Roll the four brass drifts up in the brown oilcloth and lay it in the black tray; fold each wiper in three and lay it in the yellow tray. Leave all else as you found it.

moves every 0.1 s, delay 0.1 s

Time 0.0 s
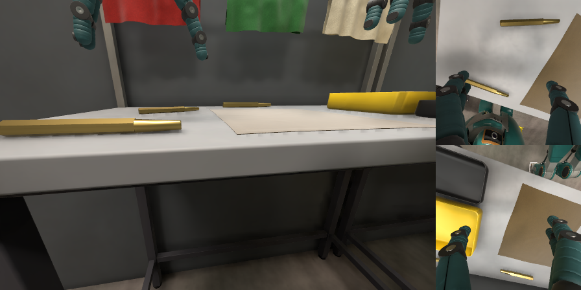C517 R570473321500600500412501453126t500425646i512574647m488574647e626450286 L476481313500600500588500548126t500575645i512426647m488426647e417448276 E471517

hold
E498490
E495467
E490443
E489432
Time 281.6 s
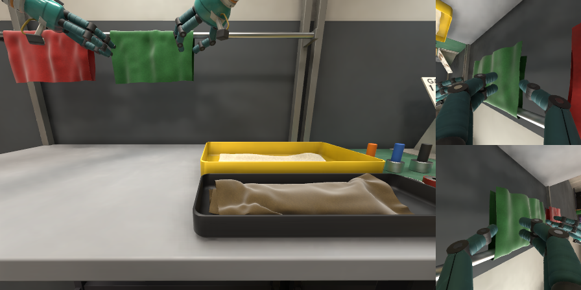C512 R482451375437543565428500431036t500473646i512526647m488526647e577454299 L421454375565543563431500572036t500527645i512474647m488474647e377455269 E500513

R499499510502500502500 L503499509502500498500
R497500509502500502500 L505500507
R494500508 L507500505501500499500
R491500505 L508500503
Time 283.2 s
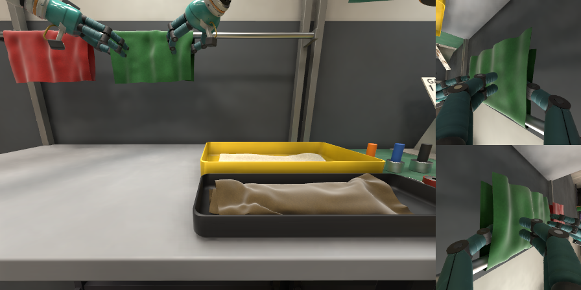C512 R476451380436539566428500431036t500473646i512526647m488526647e570455300 L428453379566539564430500572036t500527645i512474647m488474647e379457273 E500513

hold
hold
Rt500501500i500499500m500499500 Li500501500m500501500
R502500502t500506500i500495500m500494500 L498500502t500496500i500505500m500505500
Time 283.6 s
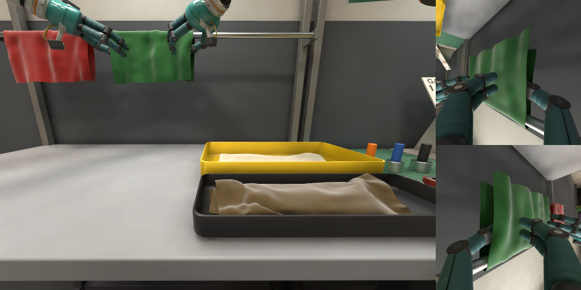C512 R476451380436539566428500431036t500473646i512526647m488526647e570455300 L428453379566539564430500572036t500527645i512474647m488474647e379457273 E500513

R504500503 L496500504
R505500504t500506500i500495500m500494500 L496500504t500496500i500505500m500505500
R504500505t500506500i500495500m500494500 L495500504t500496500i500505500m500505500
R504500505t500506500i500495500m500494500 L495499505t500496500i500505500m500505500
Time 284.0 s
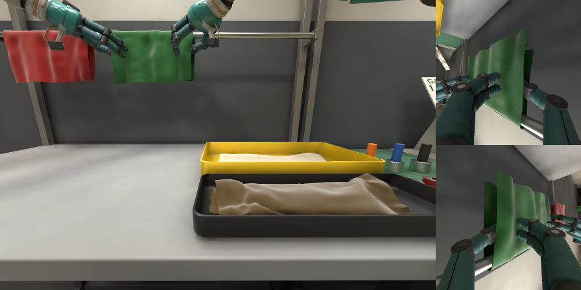C512 R477451382436539566428500431024t500479646i512521647m488520647e570455300 L426454381566540564430500572027t500523645i512479647m488479647e380457274 E500513

R503500503t500506500i500495500m500494500 L495500505t500496500i500505500m500505500
R503500502t500506500i500495500m500494500 Lt500496500i500505500m500505500
Rt500506500i500495500m500494500 Lt500496500i500505500m500505500
Rt500506500i500495500m500494500 Lt500496500i500505500m500505500
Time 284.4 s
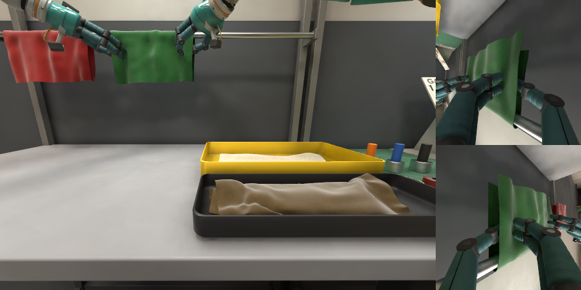C512 R479451383436539566428500431010t500487646i512515647m488513647e570455300 L425453382566539564430500572016t500518645i512485647m488485647e381457275 E500513

Rt500506500i500494500m500494500 Lt500496500i500505500m500505500
Rt500506500i500494500m500494500 Lt500496500i500505500m500505500
Rt500506500i500494500m500494500 Lt500496500i500505500m500505500
Rt500506500i500494500m500494500 Lt500496500i500506500m500505500
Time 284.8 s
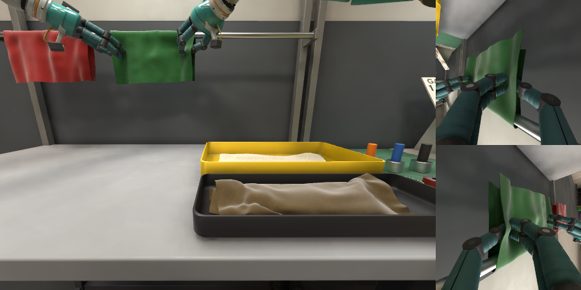C512 R479451383436539566428500431000t500494646i512509647m488507647e570455300 L425454382566539564430500572006t500513645i512490647m488491647e381457275 E500513

Ri500494500m500493499 Lt500496501i500506500m500505500
Rt500503499i500493499 Lt500496501i500506500m500506500
Rt500506497i500495498m500493497 Lt500495500i500506500m500506500
Rt500510496i500493497m500491496 Lt500493499i500505499
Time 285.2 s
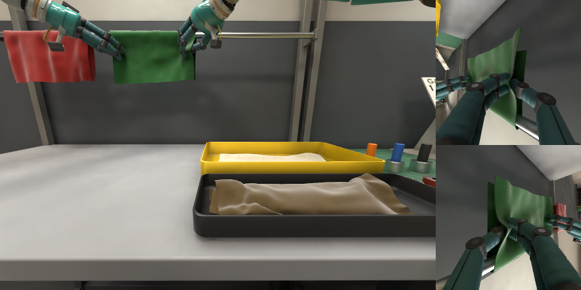C512 R479451383436539566428500431000t500494647i512506648m488505649e570455300 L425454382566539564430500572000t500510647i512495648m488495648e381457275 E500513

Rt500513494i500492496m500489495 Lt500496498i500504498m500503498
Lt500492497i500507497m500507497
R500499497t500516492i500488495m500486494 L500499497t500487494i500511495m500511495
R500498490t500522488i500484492m500482491 L500497490t500481490i500516492m500515492
